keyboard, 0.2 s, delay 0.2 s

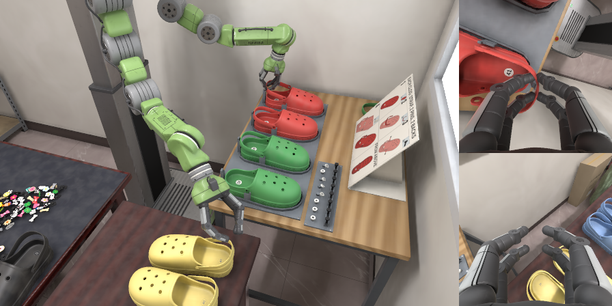R -19 695 495, 43 61 -66, -87 8 -49, 21, tips 18 -19 147, 18 19 147, -18 19 147, -18 -19 147. L 150 792 1370, -23 97 10, -97 -23 -1, 0, tips 19 7 147, 18 -8 147, -18 -6 146, -18 8 146. Base. Camera 898, -2 66 75, 100 3 0

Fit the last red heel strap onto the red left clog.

L> f8
